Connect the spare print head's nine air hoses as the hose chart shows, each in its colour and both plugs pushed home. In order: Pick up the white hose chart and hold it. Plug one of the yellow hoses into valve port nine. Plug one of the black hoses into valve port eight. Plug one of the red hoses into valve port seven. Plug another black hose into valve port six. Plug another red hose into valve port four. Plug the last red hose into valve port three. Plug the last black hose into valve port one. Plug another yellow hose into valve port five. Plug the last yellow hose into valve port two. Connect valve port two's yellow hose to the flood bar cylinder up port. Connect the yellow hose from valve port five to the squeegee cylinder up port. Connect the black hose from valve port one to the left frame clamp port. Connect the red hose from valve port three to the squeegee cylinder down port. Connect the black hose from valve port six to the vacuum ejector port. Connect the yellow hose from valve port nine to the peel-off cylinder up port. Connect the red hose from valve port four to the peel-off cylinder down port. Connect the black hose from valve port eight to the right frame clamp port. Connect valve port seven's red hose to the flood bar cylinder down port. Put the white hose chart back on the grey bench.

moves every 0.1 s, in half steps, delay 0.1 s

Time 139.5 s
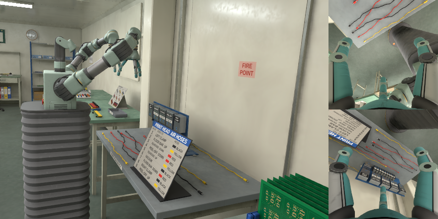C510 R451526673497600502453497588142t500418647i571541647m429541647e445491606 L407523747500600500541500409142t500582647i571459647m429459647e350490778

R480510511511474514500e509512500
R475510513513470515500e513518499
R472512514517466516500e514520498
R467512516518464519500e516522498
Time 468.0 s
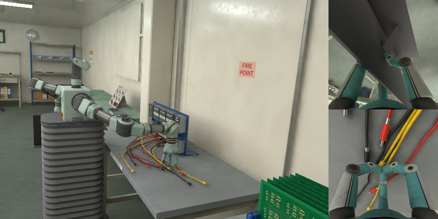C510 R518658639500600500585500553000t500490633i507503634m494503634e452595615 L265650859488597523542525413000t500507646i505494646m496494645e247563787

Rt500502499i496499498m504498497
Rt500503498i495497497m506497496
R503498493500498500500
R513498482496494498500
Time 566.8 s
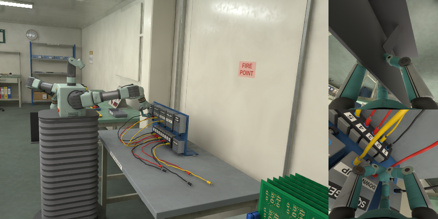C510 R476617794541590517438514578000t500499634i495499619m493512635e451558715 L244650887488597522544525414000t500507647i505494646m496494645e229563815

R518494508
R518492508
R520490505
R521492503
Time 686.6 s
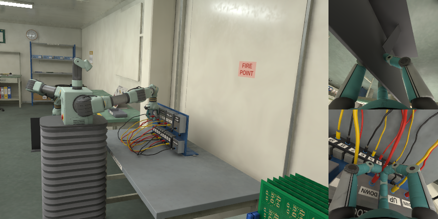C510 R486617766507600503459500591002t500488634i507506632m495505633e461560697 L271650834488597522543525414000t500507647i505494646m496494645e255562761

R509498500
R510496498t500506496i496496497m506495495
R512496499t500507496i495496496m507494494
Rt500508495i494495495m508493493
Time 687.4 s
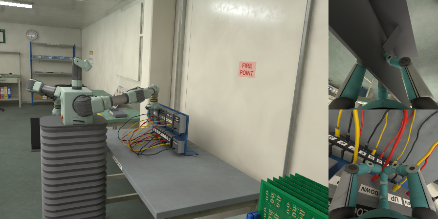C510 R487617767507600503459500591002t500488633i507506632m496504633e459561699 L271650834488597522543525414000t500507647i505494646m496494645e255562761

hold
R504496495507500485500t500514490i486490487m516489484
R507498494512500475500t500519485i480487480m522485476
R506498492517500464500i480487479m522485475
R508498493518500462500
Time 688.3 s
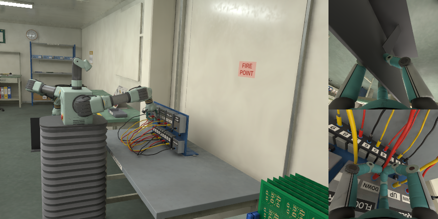C510 R488617767534593515458500591001t500489633i507505632m496504633e466557687 L271650834488597522543525414000t500507647i505494646m496494645e255562761

R518496499
R521496498
R522496499
R524496500
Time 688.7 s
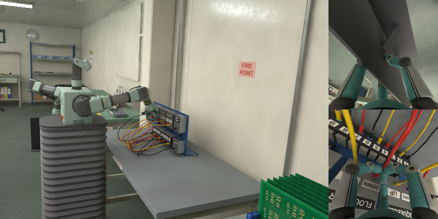C510 R489617768539590519458499591001t500489633i507505632m496504633e467557686 L271650834488597522544525414000t500507647i505494646m496494645e255562762

hold
hold
hold
hold
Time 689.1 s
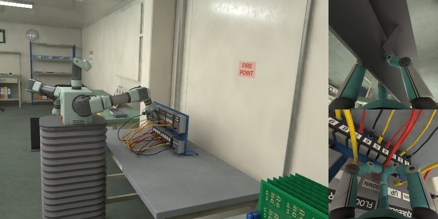C510 R490617768539590519458499591001t500489633i507506631m496504632e467557686 L271650834488597522544525414000t500507647i505494646m496494645e255562761

R519496498
R521496498
R521496503
R522496506
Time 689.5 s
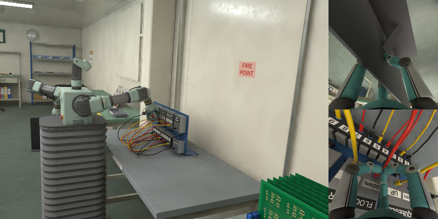C510 R490617768539590519458499591001t500489633i507505631m496504632e467557687 L271650834488597522544525414000t500507647i505494646m496494645e255562761

R521494503
R522492501
R523492498
R524492496
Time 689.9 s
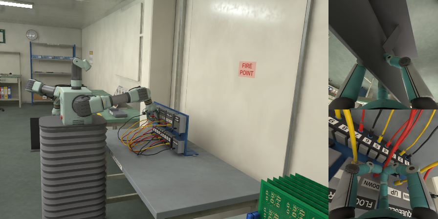C510 R490617768539590519458499591001t500489633i507505631m496504632e466558687 L271650834488597522544525414000t500507647i505494646m496494645e255562762

R525494494
R526496492
R525500494
R524502496
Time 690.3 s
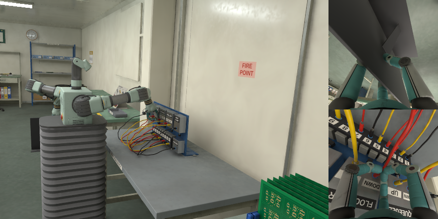C510 R490617768539590519458499591001t500489633i507506631m496505632e467558687 L271650834488597522544525414000t500507647i505494646m496494645e255562762

R523504498
R522504501
R521502503
R520500505
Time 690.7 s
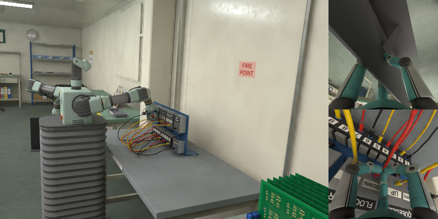C510 R490617768539590519458499591001t500489632i507506631m496504632e467558687 L271650834488597522544525414000t500507647i505494646m496494645e255562761

R522498501
R522496499
R523496498
hold
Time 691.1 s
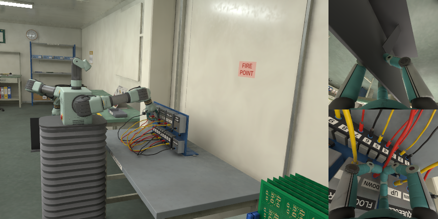C510 R490617768539590519458499591001t500489632i507505631m496504632e467558687 L271650834488597522544525414000t500507647i505494646m496494645e255562762

hold
R512496497t500516487i482488482m519487479
R506496496t500507494i492494492m508494490
R503498497t500495499i506502499m492502498
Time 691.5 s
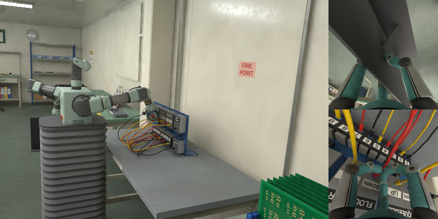C510 R490617768539590519458499591001t500489632i507506631m496504633e467558687 L271650834488597522544525414000t500507647i505494646m496494645e255562762

Rt500492500i511504501m487506500
R506496496t500491501i512505503m485507502
Rt500493501
Rt500498500i503502501m495502501
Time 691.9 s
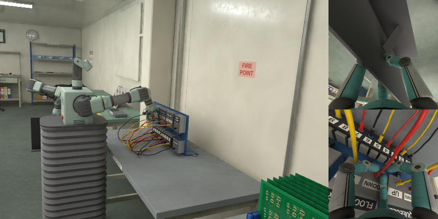C510 R491618769540590519459499591024t500479633i517510632m484510632e467557687 L272650835488597522543525414000t500507647i505494646m496494645e255562762

Rt500501500
Ri499500500
Rm500499500
R495488496m501499500
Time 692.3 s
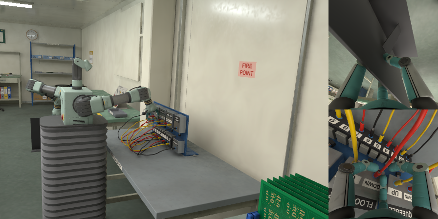C510 R490617768540590519459500591025t500480633i518510633m482511633e467557687 L271650834488597522543525414000t500507647i505494646m496494645e255562761

R486470491
R472452485498500504500t500495500i504502500m496502500e490458498
R456440475497500507500
R441432466494500513500
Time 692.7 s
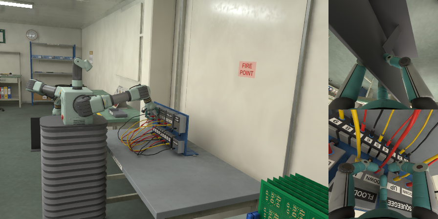C510 R488612767539590518458500591028t500478633i519511633m481511632e466554686 L271650834488597522543525414000t500507647i505494646m496494645e255562761

R424428454492502518500i502501500m499501500
R423430433491504520500
R435440408492506518500
R456454385493508515500
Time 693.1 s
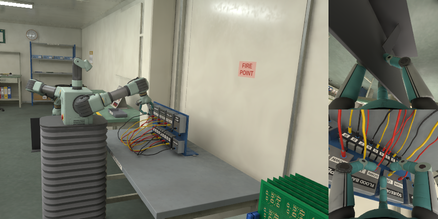C510 R474600757530595513460500592034t500475633i522512633m478512633e465539678 L271650834488597522543525414000t500507647i505494646m496494645e255562761

R479470369495510511500
R493482362496512509500
R501488359497514507500
R503490360497514507500
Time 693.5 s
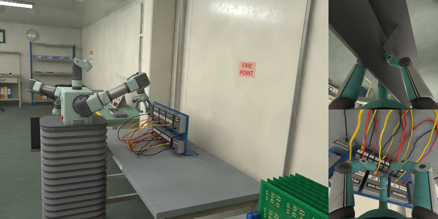C510 R471596735525596509466500594034t500475633i522512633m478512633e468533659 L271650834488597522543525414000t500507647i505494646m496494645e255562761

R503490360497514505500
R501488359497514505500
R501490359497514505500
R503488360497514505500
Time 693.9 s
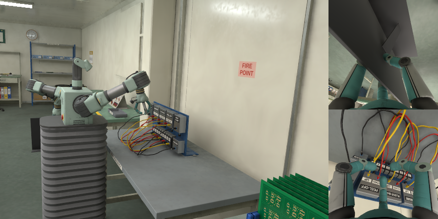C510 R472594714523597507473500596034t500475633i522512633m478512633e469530643 L271650834488597522543525414000t500507647i505494646m496494645e255562762

R503490360497512505500
R503490360497512505500
R502490362497512505500
R502488362497514505500
